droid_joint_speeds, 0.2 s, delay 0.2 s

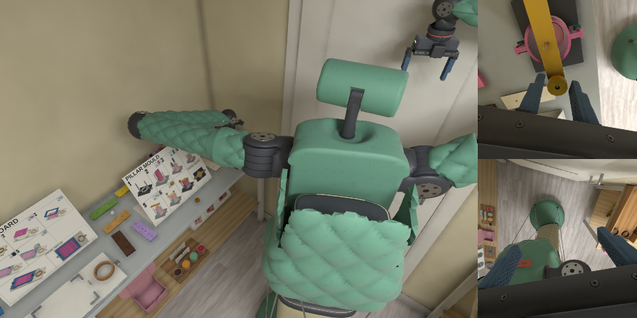R joints 10 132 37 135 151 -87 54, 347 -235 782, 0 0 -100, 0 -100 0, 110. L joints 72 76 -99 111 -105 67 165, 617 505 136, 0 0 -100, -80 -60 0, 36. Torso joints 879. Base. Camera -651 135 1289, 70 18 -69, 21 -98 -4

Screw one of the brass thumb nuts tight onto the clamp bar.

[0.00, 0.00, 0.00, 0.00, 0.00, 0.00, 0.00, 0.00, 0.00, -0.01, 0.00, -0.01, 0.01, 0.00, 0.01, 1.00, 0.000, 0.000, 0.000, 0.00]
